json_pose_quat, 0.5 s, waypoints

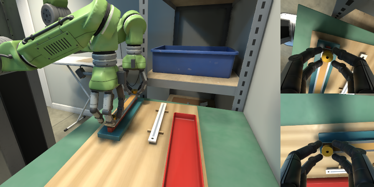R 437 -156 74, 0 1 -100, 10 99 1, 22, tips 19 -19 147, 18 19 146, -18 19 147, -18 -19 147. L 457 72 73, -1 -1 -100, 99 13 -1, 21, tips 18 19 147, 18 -19 147, -18 -19 147, -18 19 147. Base. Camera 598 -518 297, -18 91 -37, 98 19 -1
{"right": {"position": [0.437, -0.156, 0.074], "rotation": [0.000, 0.051, 0.999, 0.003], "gripper": 0.022, "thumb": [0.019, -0.019, 0.147], "index": [0.018, 0.019, 0.146], "middle": [-0.018, 0.019, 0.147], "ring": [-0.018, -0.019, 0.147]}, "left": {"position": [0.457, 0.072, 0.073], "rotation": [0.000, -0.660, -0.751, 0.004], "gripper": 0.021, "thumb": [0.018, 0.019, 0.147], "index": [0.018, -0.019, 0.147], "middle": [-0.018, -0.019, 0.147], "ring": [-0.018, 0.019, 0.147]}, "base": [0.000, 0.000, 0.000]}

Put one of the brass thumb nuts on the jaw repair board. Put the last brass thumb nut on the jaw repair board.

{"right": {"position": [0.437, -0.155, 0.074], "rotation": [-0.002, 0.565, 0.825, 0.002], "middle": [-0.018, 0.018, 0.147]}, "left": {"position": [0.457, 0.073, 0.073], "rotation": [0.000, -0.954, -0.301, 0.001], "thumb": [0.018, 0.018, 0.147], "index": [0.018, -0.018, 0.146], "middle": [-0.018, -0.018, 0.147], "ring": [-0.018, 0.019, 0.146]}}
